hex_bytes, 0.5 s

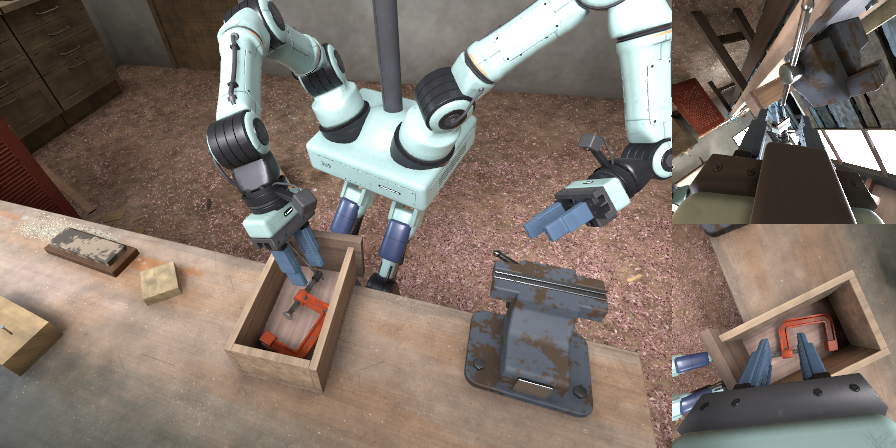R -92 476 380, 29 92 -28, -52 -9 -85, 37. L 301 487 442, -87 26 -41, 15 -66 -74, 45. Camera 589, -7 71 71, 100 9 0

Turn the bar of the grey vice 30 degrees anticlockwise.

8236EB5C77088B57AD9237F57F97E980080080085A
